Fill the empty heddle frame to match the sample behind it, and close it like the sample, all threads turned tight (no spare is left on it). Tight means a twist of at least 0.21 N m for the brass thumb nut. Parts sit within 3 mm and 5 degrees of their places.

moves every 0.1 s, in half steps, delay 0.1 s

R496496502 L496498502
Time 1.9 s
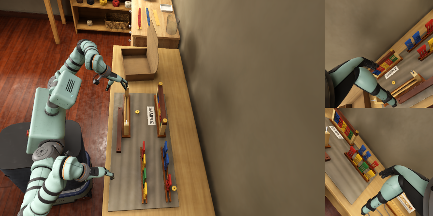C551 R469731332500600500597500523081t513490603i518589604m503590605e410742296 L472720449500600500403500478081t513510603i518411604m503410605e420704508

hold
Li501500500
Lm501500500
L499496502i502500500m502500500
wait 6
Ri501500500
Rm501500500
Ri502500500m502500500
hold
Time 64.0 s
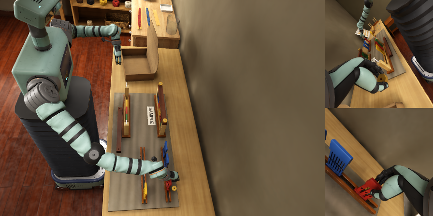C551 R553783354500600500600500510017t513525604i520555605m505554605e460718354 L460756545500600500457500590020t514477605i520446605m506445605e382726572

Rt500504500i500495500m500495500
Rt500504500i500495500m500495500
Rt500502500i500495500m500495500
Rt500501500i500497500m500499500
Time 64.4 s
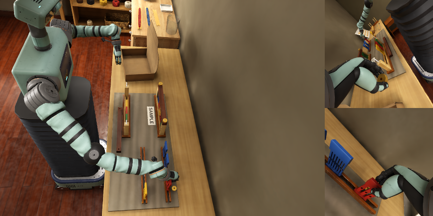C551 R553783354500600500600500510008t513528605i520549606m505549606e460718354 L460756545500600500457500590020t514477605i520446605m506445605e382726572

Rt500507498i499498499m500497498
Rt501514495i499496498m500495497
Rt502518493i498493497m500493496
R499484502
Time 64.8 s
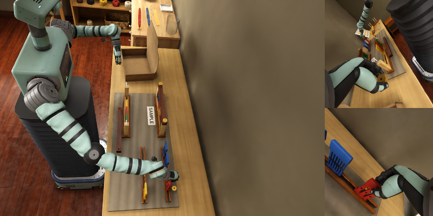C551 R553783354500600500600500510006t513529605i520548606m505547605e460718354 L460756545500600500457500590020t514477605i520446605m506445605e382726572

R499460502i498492497m499491496
R490444503
R480442510
R469454524
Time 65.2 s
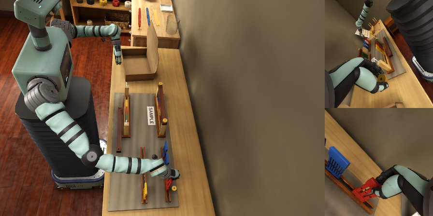C551 R553776354500600500600500510005t513530604i519548606m505547605e458717349 L460756545500600500457500590020t514477605i520446605m506445605e382726572

R453476542
R445492561e463504469
R449496579
R455498591 Lt500485495
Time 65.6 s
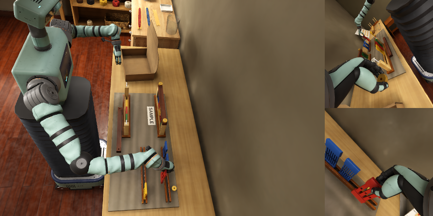C551 R544770363501600499600499510005t513530604i519548606m505547605e450716341 L460756545500600500457500590020t514477605i520446605m506445605e382726572

R458498597
R461498599
R461498596
R461496596
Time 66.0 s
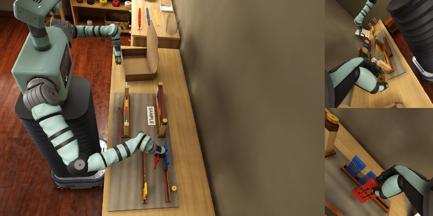C551 R534770384500600500600500510005t513530604i519548606m505547605e448721342 L460756545500600500457500590020t513477604i520446605m506445605e382726572

R464496596
R464496596
R461498596t500516495
R461498596
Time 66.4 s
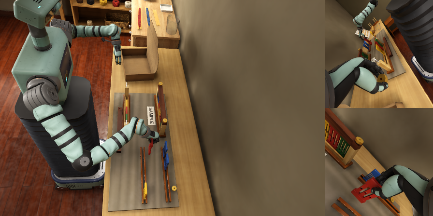C551 R525770405500600500600500510005t513530604i519548606m505547605e449728350 L460756545500600500457500590020t513477604i520446605m506445605e382726572

R462496595
R462496595
R462498595
R462498595e513522571
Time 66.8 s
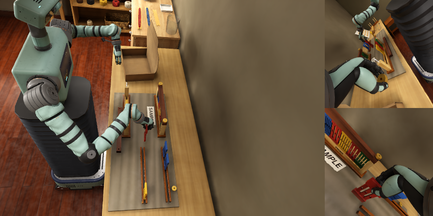C551 R518770424500600500600500510005t513530605i519548605m505547606e451735363 L460756545500600500457500590020t513477604i520446605m506445605e382726572

R462496595e512518573
R462498595e506518578
R463498593e503516581
R461496593e500512581
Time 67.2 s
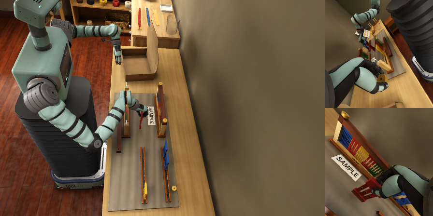C551 R508770449500600500600500510005t513530605i519548605m505547606e453740379 L460756545500600500457500590020t513477604i520446605m506445605e382726572

R461496593e498508584
R463496593e496502583
R462498592e495496582
R465498584e494490576
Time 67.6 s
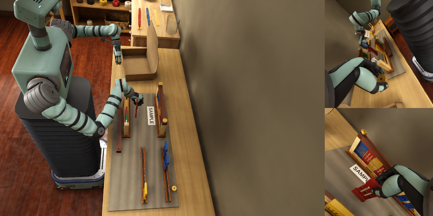C551 R499770470500600500600500510005t513530605i519548605m505547606e452741398 L460756545500600500457500590020t513477604i520446605m506445605e382726572

R469496572e506480561
R474496556e517476543
R485496536e515480529
R491496518e509486517
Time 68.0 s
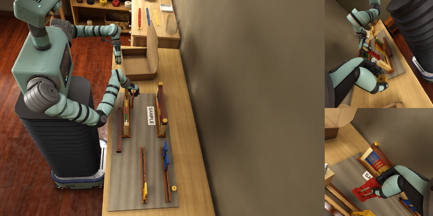C551 R492770487500600500600500510005t513530605i519548605m505547606e453738412 L460756545500600500457500590020t513477604i520446605m506445605e382726572

R495496506e509488507
Re510490503
hold
R498496499
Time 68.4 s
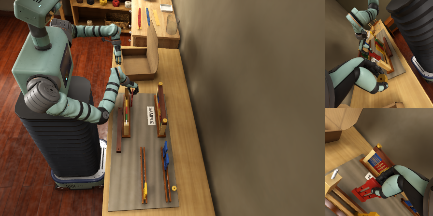C551 R491770490500600500600500510005t513530605i519548605m505547606e455735413 L460756545500600500457500590020t513477604i520446605m506445605e382726572

hold
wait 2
R498496496
R499496494
hold
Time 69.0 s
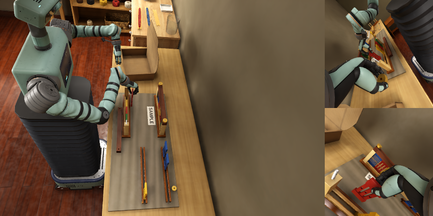C551 R491770490500600500599500510005t513530605i519548605m505547606e455735413 L460756545500600500457500590020t513477604i520446605m506445605e382726572

R498498496
hold
hold
R478496498498498499500e502500497
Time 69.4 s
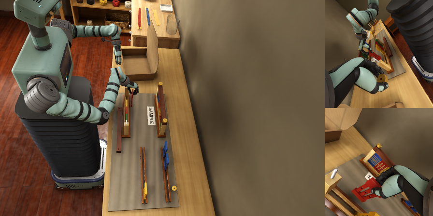C551 R491770489500600500599500510005t513530605i519548605m505547606e455735413 L460756545500600500457500590020t513477604i520446605m506445605e382726572

R458496498500496497500e505500494
R456496498500494497500e506496492
R462498501e508494496
R476506499500498500500e505496496
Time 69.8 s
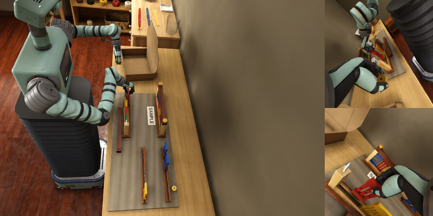C551 R485770489502600500599498513005t513530605i519548605m505547606e456735411 L460756545500600500457500590020t513477604i520446605m506445605e382726572

R487514497
R495516496
R499520494
R500520487
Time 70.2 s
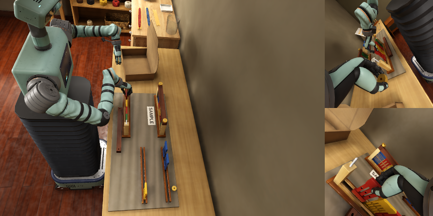C551 R481774489502600500599498514005t513530605i519548605m505547606e456735411 L460756545500600500457500590020t513477604i520446605m506445605e382726572

R498516483
R498514486
R499512492
R499506494
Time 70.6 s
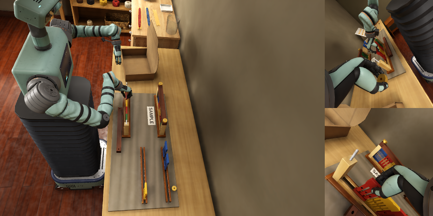C551 R482778487502600500599498514005t513530605i519548605m505547606e456736408 L460756545500600500457500590020t513477604i520446605m506445605e382726572

hold
R498498499
hold
hold
R497502498t501519492i499491496m499491495
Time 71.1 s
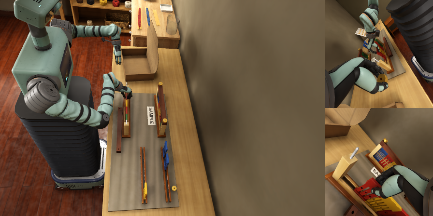C551 R482779487502600500599498514005t513530605i519548605m505547606e456736408 L460756545500600500457500590020t513477604i520446605m506445605e382726572

R498508496t502525488i499488495m499488493
R498512496t502526488
R498514496
R500514497
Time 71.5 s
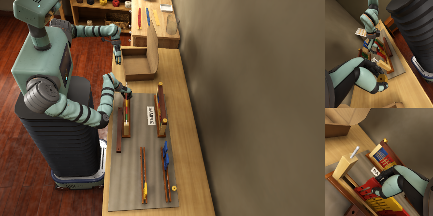C551 R482780486502600500599498514004t513530604i521547605m503547605e456736408 L460756545500600500457500590020t513477604i520446605m506445605e382726572

R500516497t503526488i496488495m501488494
hold
hold
R498502499t503524489e504496501
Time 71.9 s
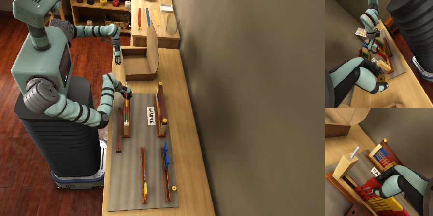C551 R482780486502600500599498514004t513531604i519547605m505547605e456736408 L459756545500600500457500590020t513477604i520446605m506445605e382726572

R498490499t503522490i498489495m500489495
R499482502t502520491i499490496m500490495
R498472503t502519492m499490495
R496472502t502518493i499491497
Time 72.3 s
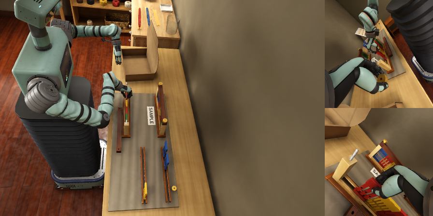C551 R482777487502600500599498514005t513530604i520547605m506547605e456736408 L460757545500600500457500590020t513477604i520446605m506445605e382726572

R496476499m499491496
R498484499t501517494
hold
R500496497
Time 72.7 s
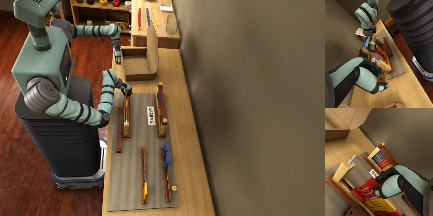C551 R481774488502600500599498514005t513530604i521547605m506547605e456736409 L460756545500600500457500590020t513477604i520446605m506445605e382726572

Ri498492497
hold
Rt502517494
R497494500
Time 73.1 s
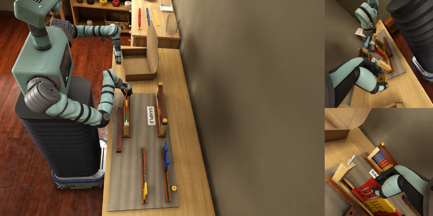C551 R482773488502600500599498514005t513530605i520547605m506547605e456736409 L460756545500600500457500590020t513477604i520446605m506445605e382726572

R496484505498502496500
R495478509496504495500e506488522
R494488508497504498500e512482517
R498504503498502499500e510488510
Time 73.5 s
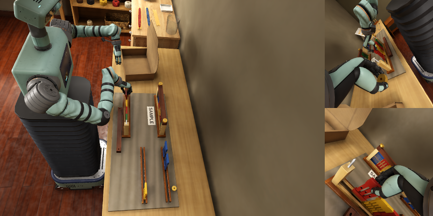C551 R481771489504600498599496512005t513530605i520547605m506547605e456735411 L460756545500600500457500590020t513477604i520446605m506445605e382726572

R498514499e504494501
R499518492e502500497
R498518486e501502493
R498516483e499504489
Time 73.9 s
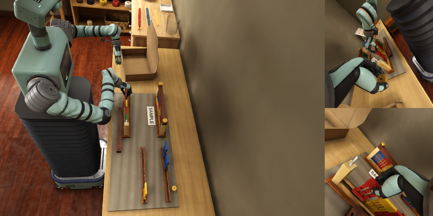C551 R481775489504600497599496511005t513530605i520547605m506547605e458733412 L460756545500600500457500590020t513477604i520446605m506445605e382726572

R497514488e499502492
R499512492e500502497
R499506494e500502500
R498502496e502500501
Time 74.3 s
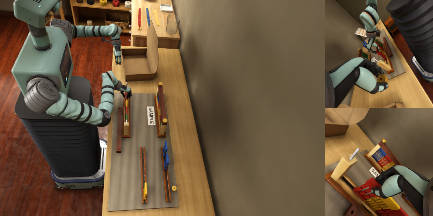C551 R481778487504600497599496512005t513530605i520547605m506547605e458734410 L460756545500600500457500590020t513477604i520446605m506445605e382726572

hold
hold
hold
R498502499t503524489i497489495m499488493
R498508499t503526488i497488495m498487493
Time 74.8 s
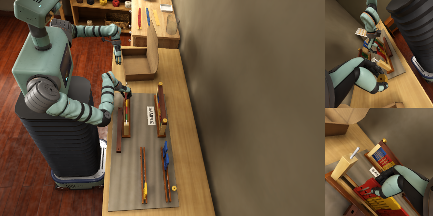C551 R481779486504600497599496512005t513530605i520547605m506547605e458734409 L460756545500600500457500590020t513477604i520446605m506445605e382726572

R497510498t503527487i497487494m498486492
R497512498t504527487
R498512496500502500500i498487495
R498514496
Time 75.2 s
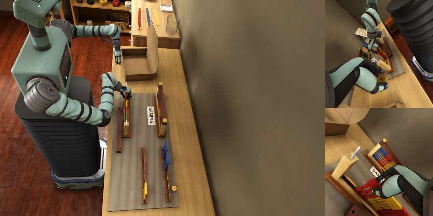C551 R481780487505600498599496512004t511530604i519546605m500546605e458734409 L460756545500600500457500590020t513477604i520446605m506445605e382726572

hold
Rt505527487m504488494
hold
hold
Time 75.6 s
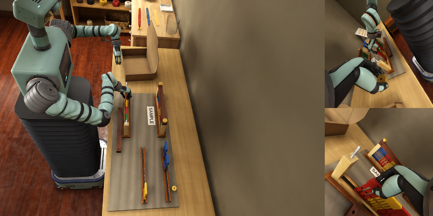C551 R481780486505600498599495511004t512530604i520547605m504547605e457734410 L460756545500600500457500590020t513477604i520446605m506445605e382726572

Rt502521492i498490496m499490496
Rt500507498i499496499m498496498
Rt499500500i500501500m498500500
Rt499499500i500501500m498501500
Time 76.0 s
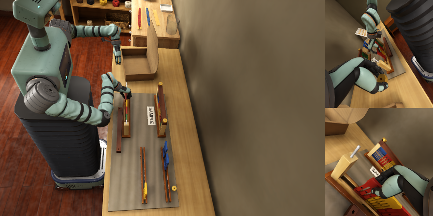C551 R481780486505600498599496511005t512529604i520547606m506547605e457734410 L460756545500600500457500590020t513477604i520446605m506445605e382726572

Rt500499500i500502500m499502500
R498500496t500498500i500502500m499502500
Rt501495500i500506500m500506500
Rt501491500i500510500m500510500
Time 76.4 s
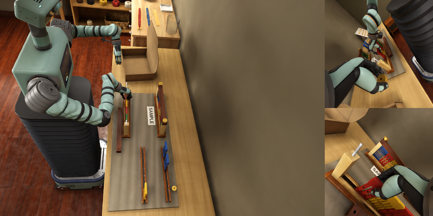C551 R481782487504600498599496511010t512527605i520549606m505549605e457735409 L460756545500600500457500590020t513477604i520446605m506445605e382726572

Rt501493500
Rm501505500
Rt500499500
hold
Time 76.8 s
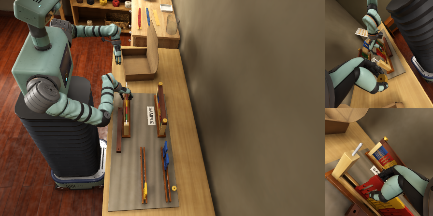C551 R481782486504600498599496511027t513520605i520559606m505559605e457735409 L460756545500600500457500590020t513477604i520446605m506445605e382726572

hold
hold
R498492499
R500472497
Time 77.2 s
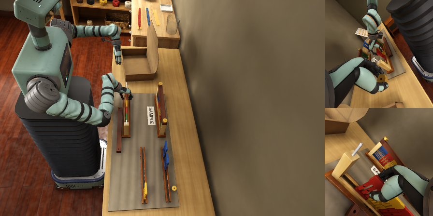C551 R481782486504600498599496511027t513519605i520559606m506559605e457735409 L460756545500600500457500590020t513477604i520446605m506445605e382726572

R501450493
R510438480e513492487
R524438466
R539462447
